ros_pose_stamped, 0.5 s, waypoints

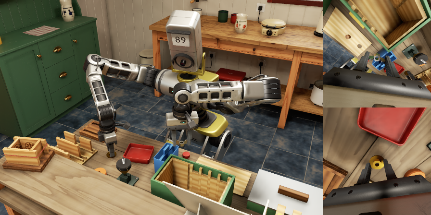R 431 -155 822, 0 0 -100, 51 86 0, 36. L 376 194 1002, 0 0 -100, 68 -74 0, 44. Base. Camera 1100 675 1687, -67 -53 -52, -61 79 -2
right_pose: {position: {x: 0.4305, y: -0.1550, z: 0.8223}, orientation: {x: 0.262, y: 0.965, z: -0.001, w: 0.001}}
right_gripper: {position: 0.0357}
left_pose: {position: {x: 0.3758, y: 0.1937, z: 1.0016}, orientation: {x: 0.932, y: 0.362, z: -0.002, w: 0.001}}
left_gripper: {position: 0.0436}
base: {forward: 0.0000, left: 0.0000, turn_left: 0.000}

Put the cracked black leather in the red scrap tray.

right_pose: {position: {x: 0.4916, y: -0.0329, z: 0.9538}, orientation: {x: 0.077, y: 0.997, z: 0.000, w: 0.000}}
right_gripper: {position: 0.0757}
left_pose: {position: {x: 0.3757, y: 0.1937, z: 1.0018}, orientation: {x: 0.932, y: 0.363, z: -0.002, w: 0.000}}
left_gripper: {position: 0.0337}
base: {forward: 0.0000, left: -0.0001, turn_left: 0.000}
